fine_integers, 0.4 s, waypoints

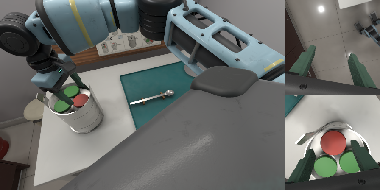R 514 -29 217, -9 -10 -99, -65 76 -2, 67. L 368 339 318, -1 0 -100, -74 -67 0, 62. Base. Head -39 54. Camera 159 -46 568, 46 -37 -81, -63 -78 0
51375,-2920,21720,10386,-28345,985,6735,36801,33873,31776,28727,-12688,-85,6249,0,0,0,-6801,9433

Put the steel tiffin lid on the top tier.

50498,-8732,26551,8520,-28959,891,5435,36816,33900,31741,28728,-12687,-80,6249,-7,-22,-4,-6681,9425
